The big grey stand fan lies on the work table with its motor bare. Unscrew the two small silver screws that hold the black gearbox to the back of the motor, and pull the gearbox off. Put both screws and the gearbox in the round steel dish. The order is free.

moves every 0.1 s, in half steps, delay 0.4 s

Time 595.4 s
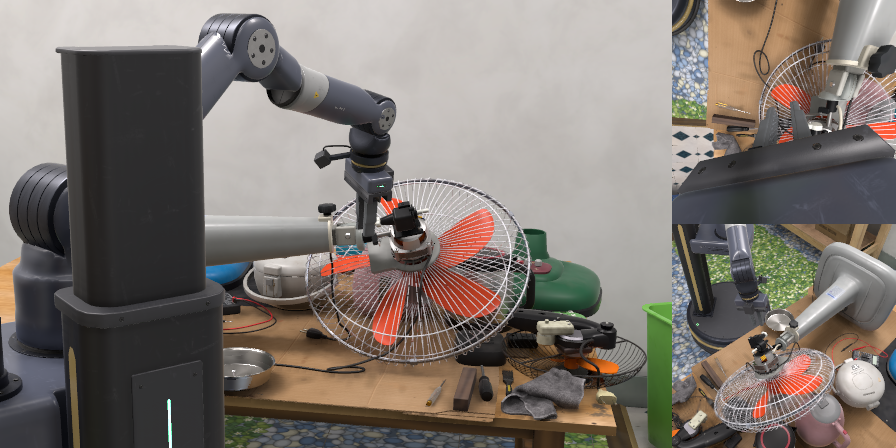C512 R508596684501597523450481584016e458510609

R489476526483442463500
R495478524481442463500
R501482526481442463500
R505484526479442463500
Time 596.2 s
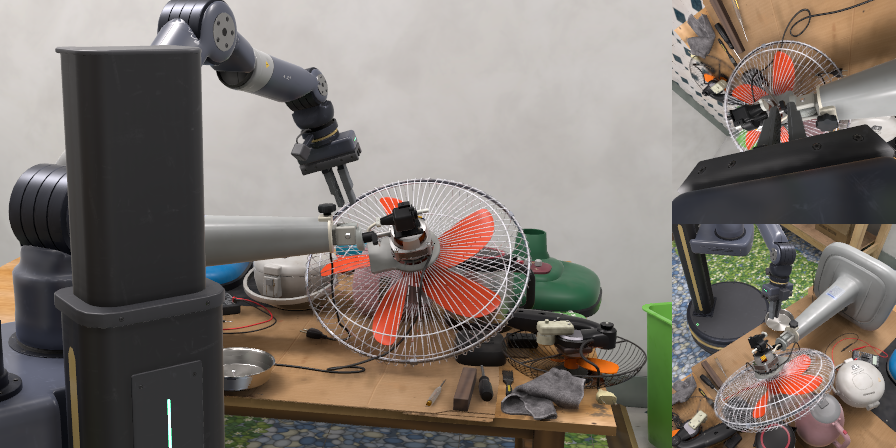C512 R503586695539591516408538510013e444507615

R535504525467450463500
R539510521467454465500
R543522517475466473500
R544532513486482486500
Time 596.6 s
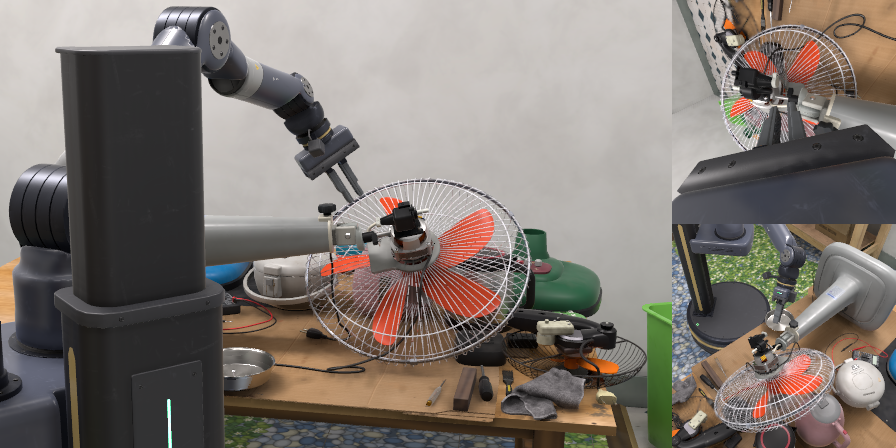C512 R508585702557581517427559464013e442511619

R536530509494492494500
R526522505
R512510500
hold
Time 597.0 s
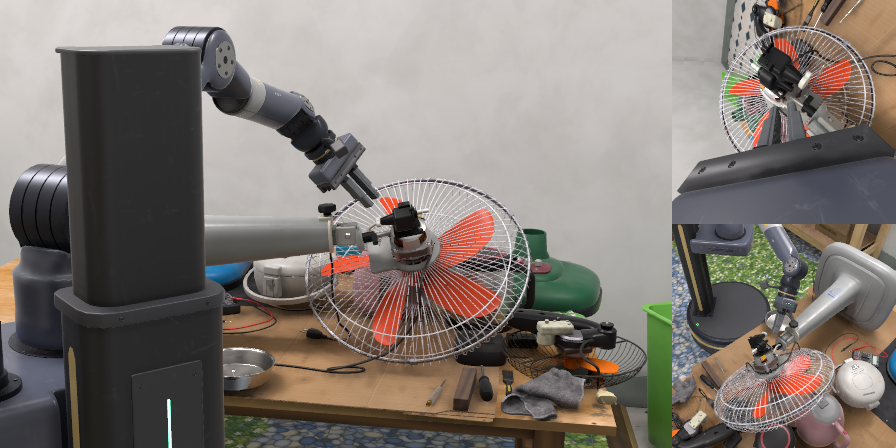C512 R517590706567572518451561437013e445519623

hold
hold
hold
hold
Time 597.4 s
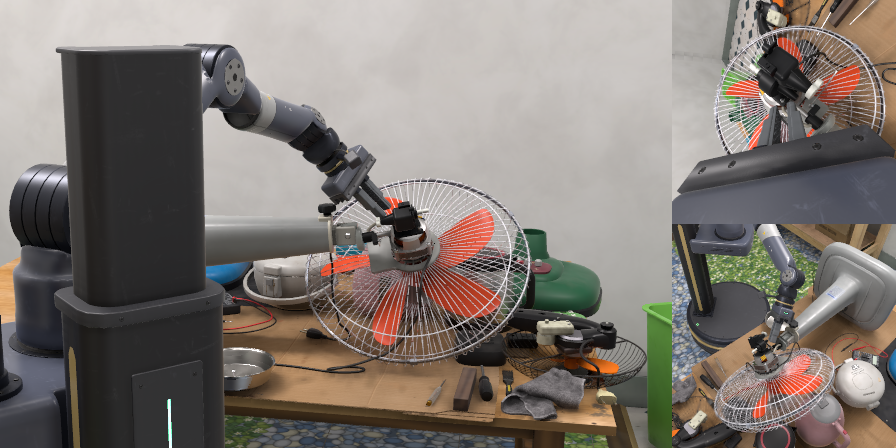C512 R520593707567571518453561436013e447523624

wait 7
R506502498502502500500
R512504500504502502500
R514508500
R512510500
R512514498
R512514498
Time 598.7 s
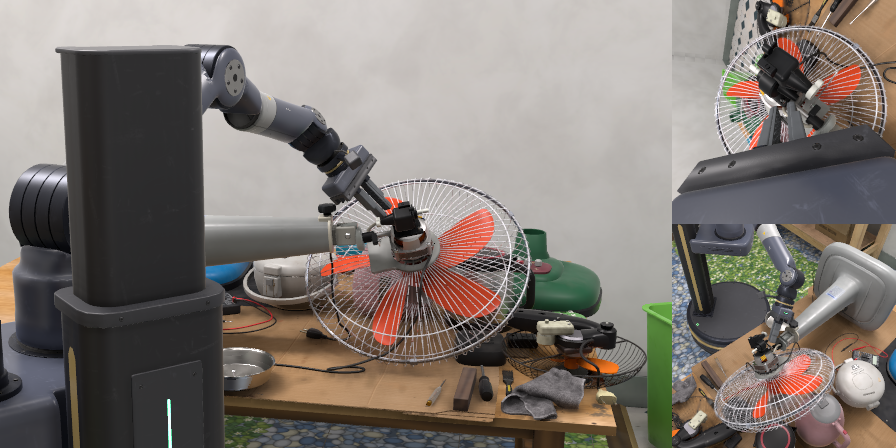C512 R522594707567572519452561438013e447524625

R510510498
R508508498
R506506496
hold
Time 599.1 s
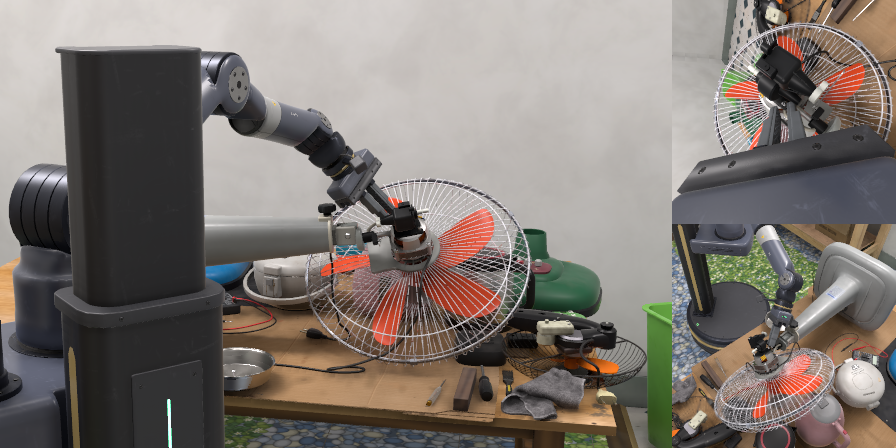C512 R524596708567572519452562438012e449527625

R504502496
hold
hold
hold
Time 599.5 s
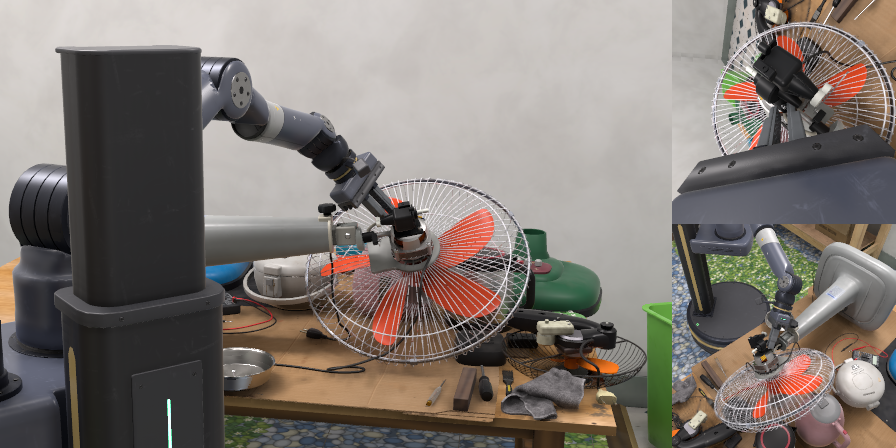C512 R525597708567572519452562438012e449528626

R502500496500500500488
hold
hold
hold
hold
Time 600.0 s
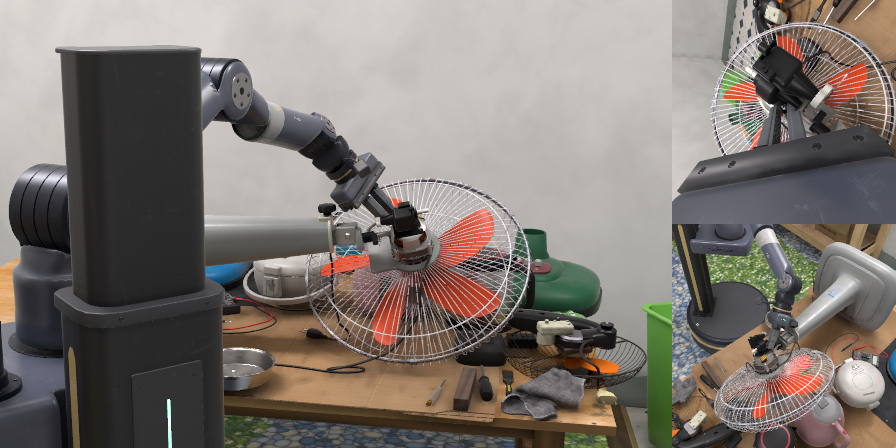C512 R525597708567572519452562438009e449529626

hold
R502496494500498496500
R500494492498494494500
R500494492498492492500
R500496494498492492500
hold
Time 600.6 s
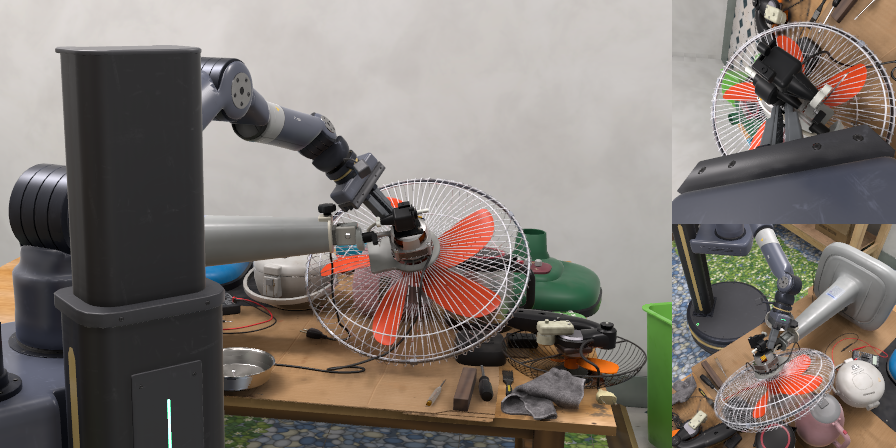C512 R525597708567572519452562438007e449528625

hold
hold
R496494496
R490486494
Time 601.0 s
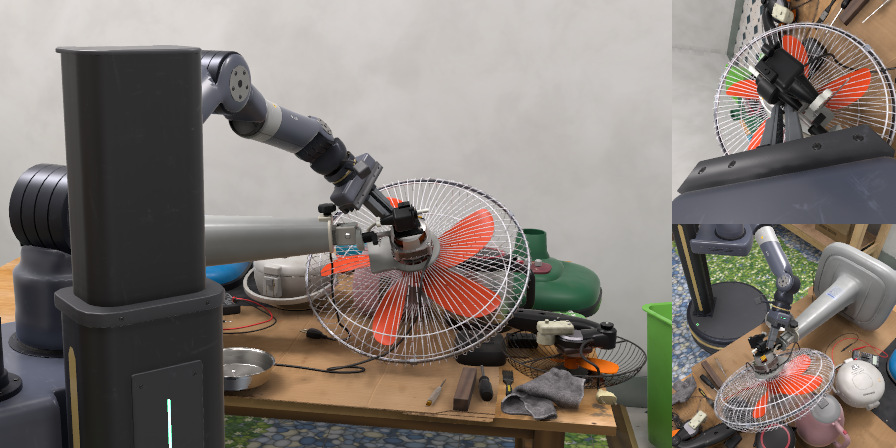C512 R525597708569568523459564435007e449526624

R474468491
R456446487
R445428482500500502500
R439426480502502506500
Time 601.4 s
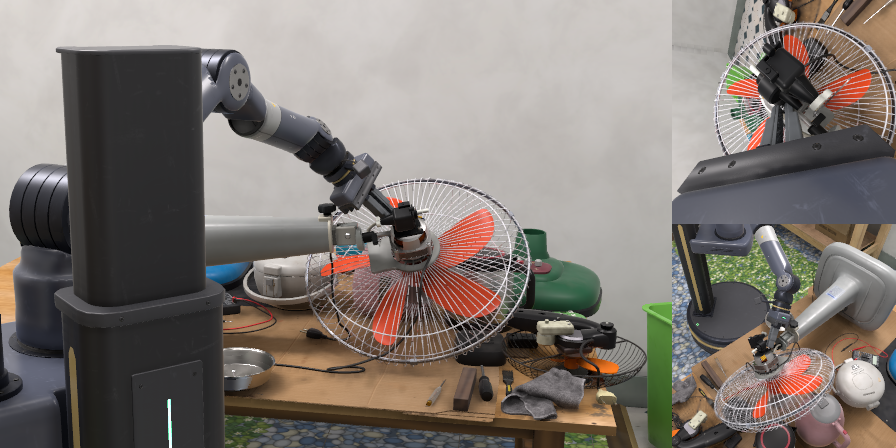C512 R524596708569568523459563434007e448525624

R425446471502504514500
R411480465499504524500
R409522465499504530500
R413560465497504534500
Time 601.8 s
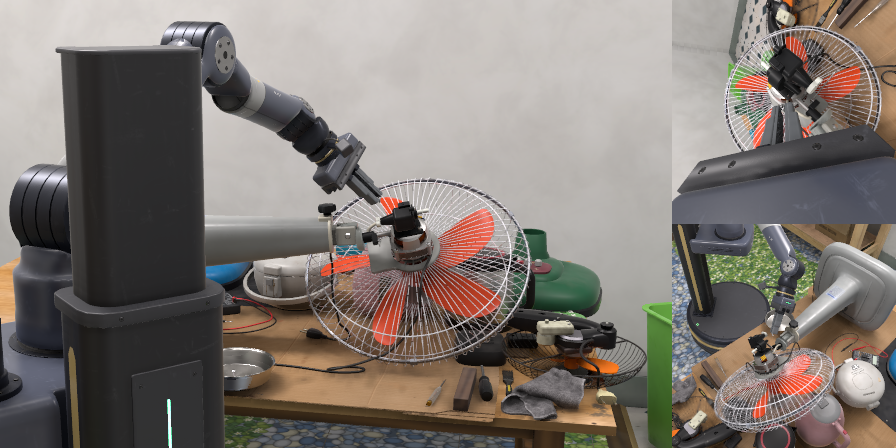C512 R513583704568569523458563435007e441511619

R421582467495506534500
R427588470495506534500
R431592470495508532500
R435590470497508530500
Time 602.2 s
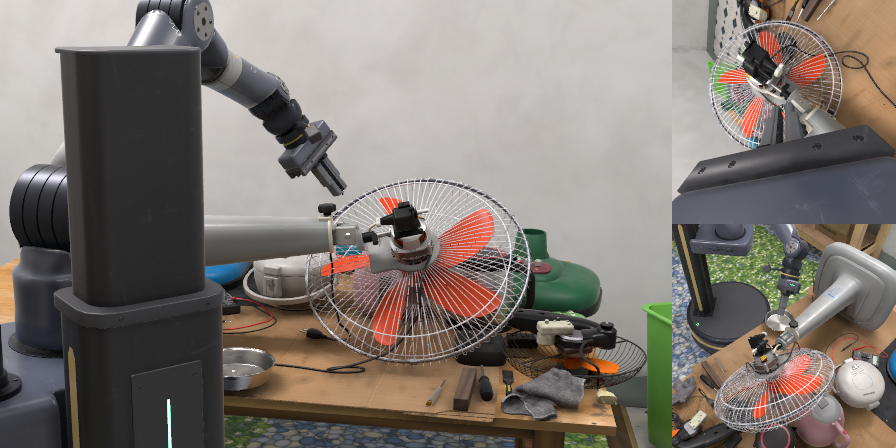C512 R494586697554582520444553436007e436502614

R437588470495508528500
R437586468495510526500
R435588466493510526500
R435586464493512526500
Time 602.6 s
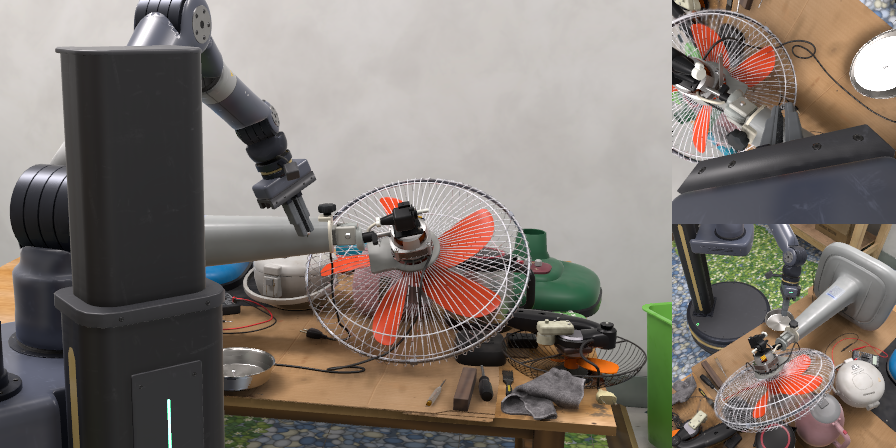C512 R479606691534593515430535438007e435505617

R433586462493512526500
R431582462491510524500
R431578464489508520500
R437574468491506516500
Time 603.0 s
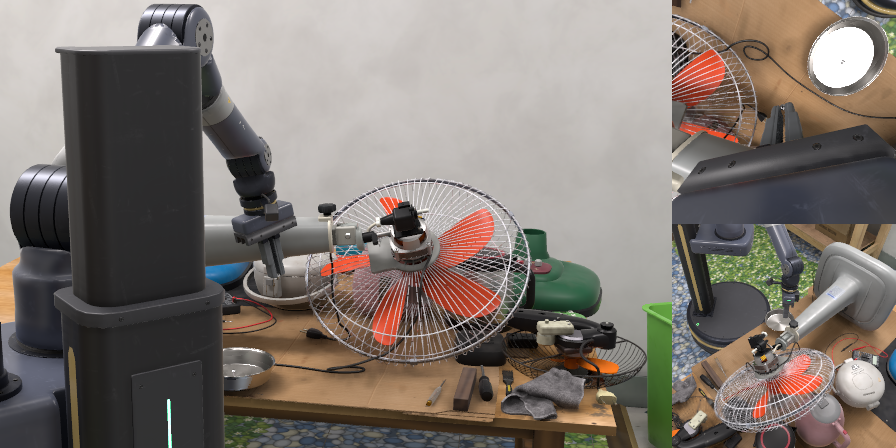C512 R465625684516598508420518443007e436510621

R459578479494502510500
R486578492498500504500
R498568498
R500546500
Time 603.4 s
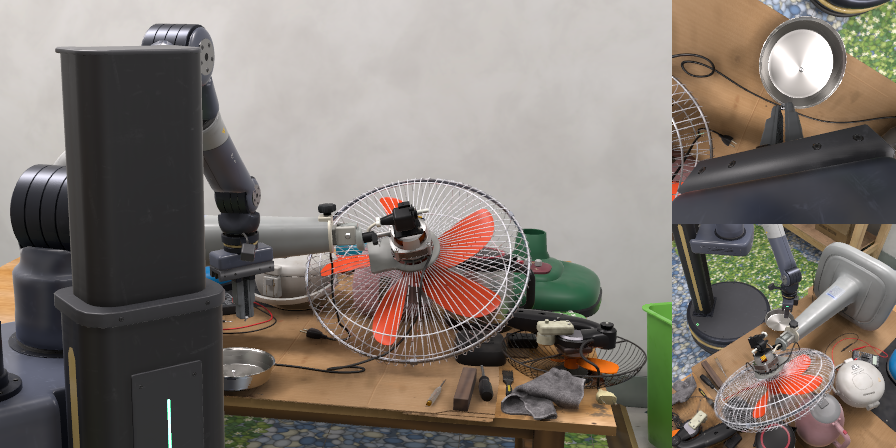C512 R451643676502600501415502448007e435518626

R500522498
hold
hold
hold
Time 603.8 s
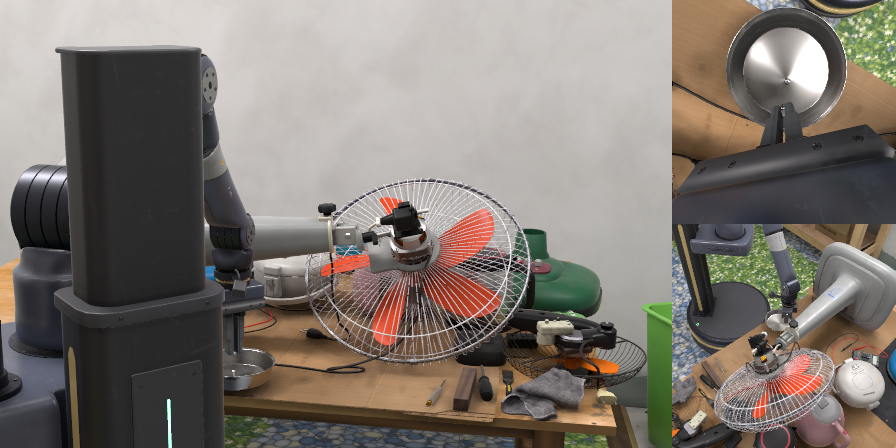C512 R449658676500600500415500448007e436529631

hold
R502498500
hold
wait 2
R500502500
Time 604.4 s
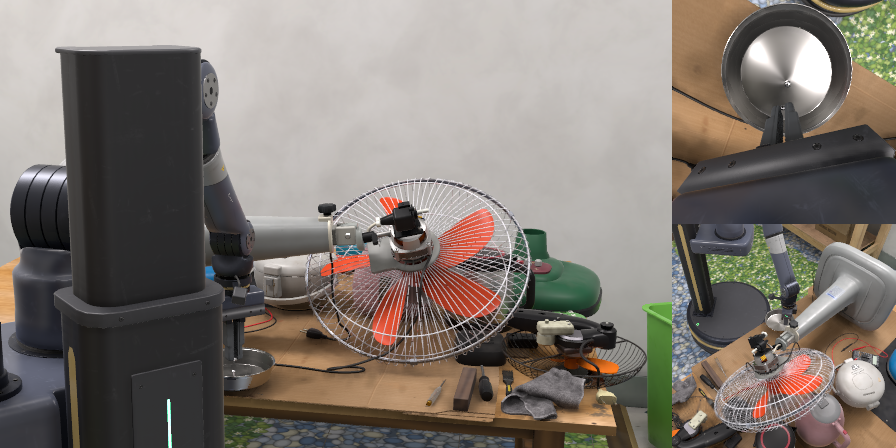C512 R449658676500600500415500447007e436530631

R500506500
R500510498
R498510498
R498510498
R500510498
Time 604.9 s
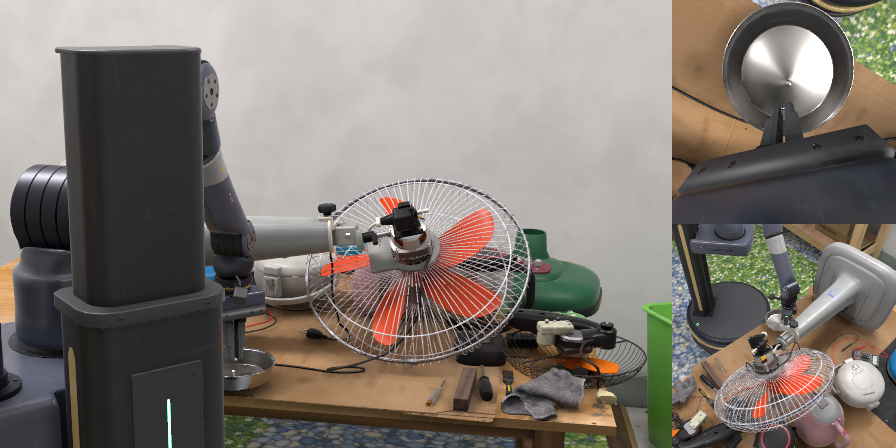C512 R449659676500600500415500447007e436530632

R500510498
R500498498
R500498500
hold
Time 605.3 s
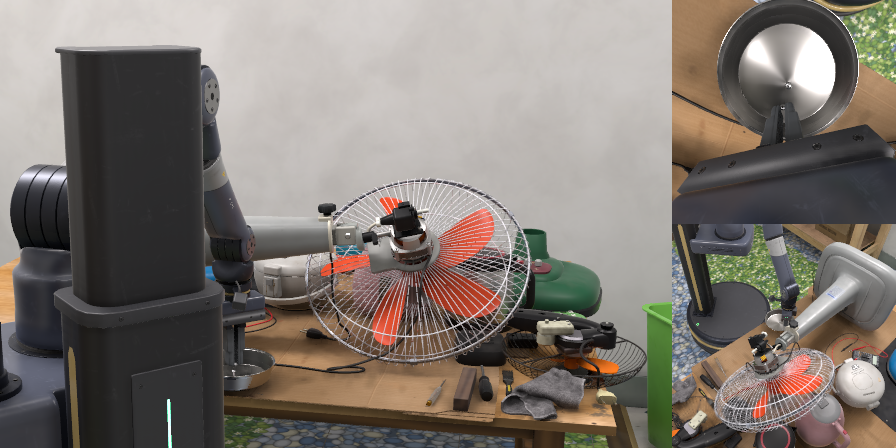C512 R449661676500600500415500447007e436532632

hold
hold
hold
R500498498500500500510
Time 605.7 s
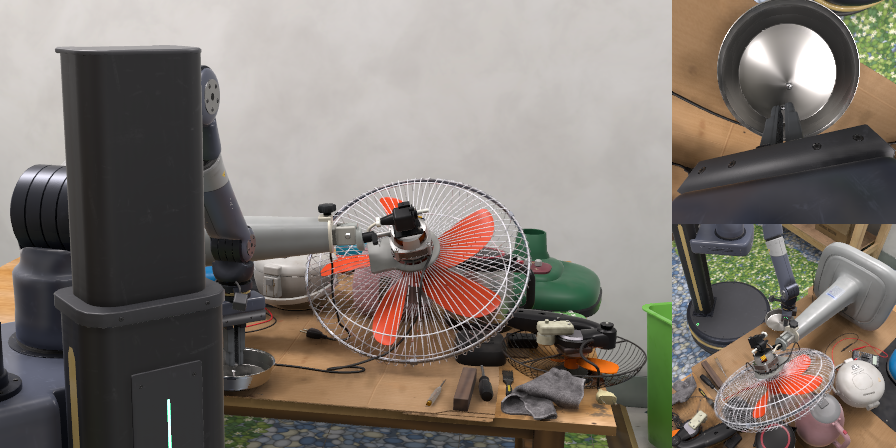C512 R449661676500600500415500447007e436532632

R500498498500500500509
hold
hold
hold
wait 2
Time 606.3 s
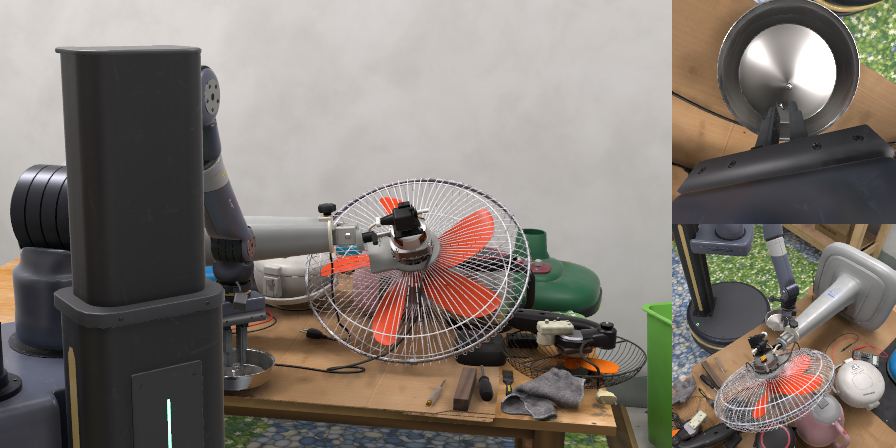C512 R449661676500600500415500447016e436532632

hold
hold
R498484500
R500466500
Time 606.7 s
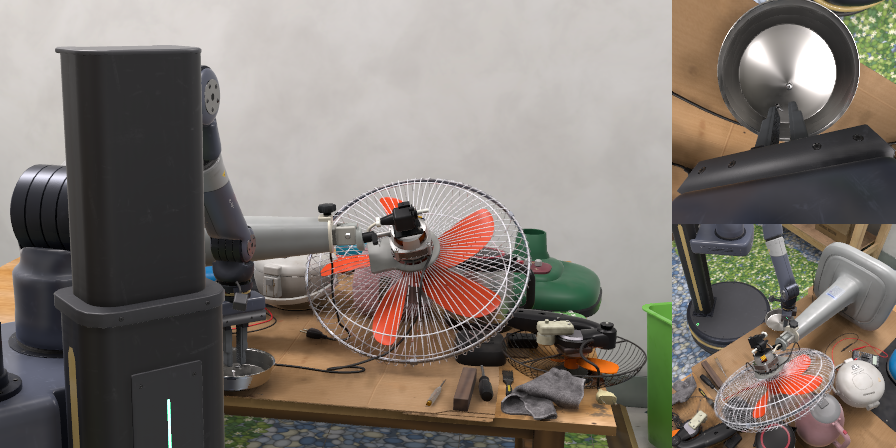C512 R449661676500600500415500447016e436532632

R504446500500504500500
R512434500500510502500
R540434503500532504500
R570440504500554508500
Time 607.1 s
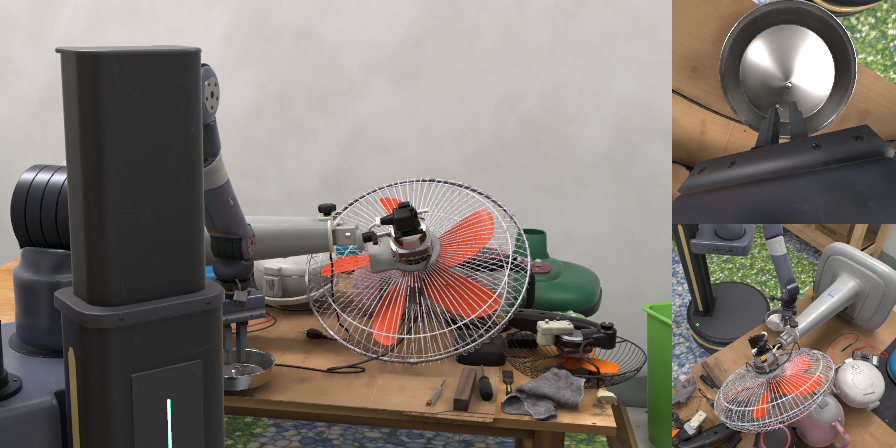C512 R449658676500600500415500447016e436529631

R588446503502564510500
R590452499504562508500
R590454497504560506500
R594456495506560508500
